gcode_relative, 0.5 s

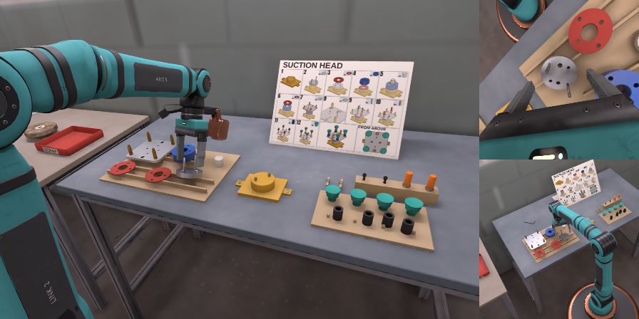R 558 130 889, -38 -9 -92, 19 97 -17, 102. Camera 60 -453 1315, 68 53 -51, 58 -81 -8

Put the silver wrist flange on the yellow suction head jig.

G91 G1 X-8.0 Y-2.5 Z-21.1
